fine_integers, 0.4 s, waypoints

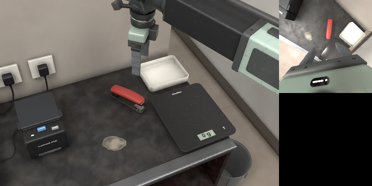R 300 -658 1054, 0 0 -100, -66 -76 0, 80. Camera 633 20 1737, -30 -61 -74, -91 41 3
30008,-65807,105412,-29426,10984,57,8000

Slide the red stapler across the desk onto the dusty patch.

31289,-72240,105401,-27235,15656,-3,8000
